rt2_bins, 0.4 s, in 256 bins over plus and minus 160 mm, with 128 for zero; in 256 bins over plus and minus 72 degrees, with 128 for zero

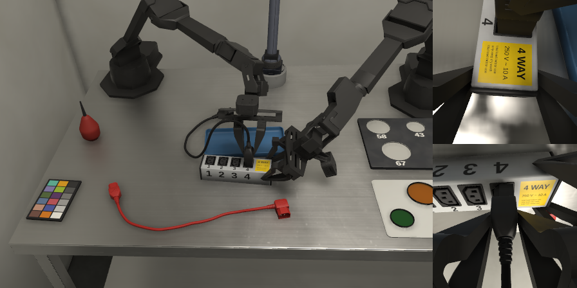R 448 -6 82, 53 3 -85, -4 100 0, 21. L 452 39 28, 4 -65 -76, -100 -5 0, 50. Camera 1181 110 762, -73 -19 -66, -20 98 -6

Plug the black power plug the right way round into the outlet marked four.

0 129 127 123 128 128 128 190 128 128 128 128 128 128 79
